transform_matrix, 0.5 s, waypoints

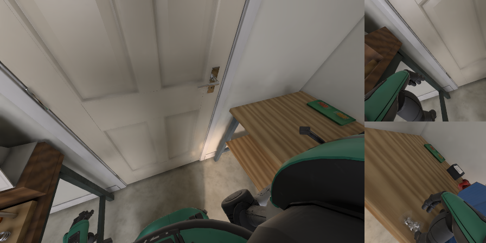R 145 -616 850, 0 1 -100, 20 -98 -1, 50, tips 15 14 124, 24 79 125, 6 79 125, -10 40 66, -21 39 59. L 254 292 646, 17 5 -98, -95 -26 -18, 77, tips 15 -13 124, 21 -106 124, 4 -106 126, -13 -107 121, -21 -38 54. Base. Head -20 42. Camera 117 -29 1330, 63 -25 -74, -34 -94 3
right matrix: 0.979 0.204 -0.005 0.145 0.204 -0.979 0.010 -0.616 -0.002 -0.010 -1.000 0.850; gripper: 0.050; thumb: 0.015 0.014 0.124; index: 0.024 0.079 0.125; middle: 0.006 0.079 0.125; ring: -0.010 0.040 0.066; little: -0.021 0.039 0.059
left matrix: 0.260 -0.950 0.172 0.254 -0.966 -0.256 0.048 0.292 -0.001 -0.179 -0.984 0.646; gripper: 0.077; thumb: 0.015 -0.013 0.124; index: 0.021 -0.106 0.124; middle: 0.004 -0.106 0.126; ring: -0.013 -0.107 0.121; little: -0.021 -0.038 0.054
base: 0.000 0.000 0.000
head: -0.352 0.741

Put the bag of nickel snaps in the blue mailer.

right matrix: 0.979 0.205 0.001 0.145 0.205 -0.979 0.006 -0.612 0.002 -0.006 -1.000 0.798; thumb: 0.015 0.013 0.124; middle: 0.006 0.080 0.125
left matrix: 0.260 -0.950 0.172 0.254 -0.966 -0.256 0.048 0.292 -0.002 -0.179 -0.984 0.646; thumb: 0.015 -0.014 0.124; index: 0.020 -0.106 0.124; middle: 0.003 -0.106 0.125; ring: -0.012 -0.106 0.122
